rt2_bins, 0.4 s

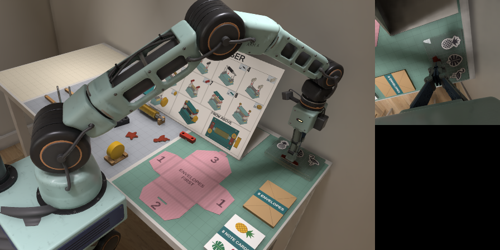R 582 -284 41, 0 0 -100, 100 -2 0, 0. Base. Camera -168 -470 641, 62 50 -60, 67 -74 8

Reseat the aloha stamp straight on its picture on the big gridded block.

0 128 128 140 128 128 128 255 128 128 128
